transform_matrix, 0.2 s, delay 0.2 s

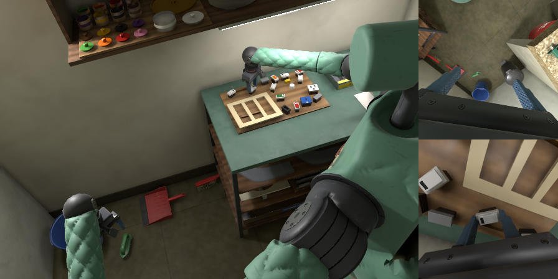R 841 -560 866, 0 -1 -100, -2 100 -1, 45. L 649 500 1094, 0 0 -100, 0 100 0, 110. Base. Camera 16 539 2076, 49 -43 -76, -76 -64 -12
right matrix: -1.000 -0.022 0.001 0.841 -0.022 1.000 -0.005 -0.560 0.000 -0.005 -1.000 0.866; gripper: 0.045
left matrix: -1.000 0.001 -0.003 0.649 0.001 1.000 -0.001 0.500 0.003 -0.001 -1.000 1.094; gripper: 0.110
base: 0.000 0.000 0.000

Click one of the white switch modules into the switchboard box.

right matrix: -1.000 -0.022 0.004 0.841 -0.022 1.000 -0.002 -0.560 -0.004 -0.002 -1.000 0.874; gripper: 0.035
